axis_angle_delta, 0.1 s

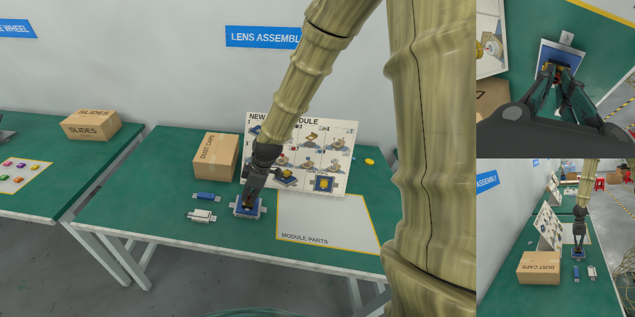R 593 -180 74, 8 18 -98, -91 41 0, 13. Base. Camera 132 -21 668, 73 -19 -65, -25 -97 0

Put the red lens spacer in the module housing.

position: 0.0 0.1 -0.2; gripper: 0.0
base: 0.0 0.0 0.0
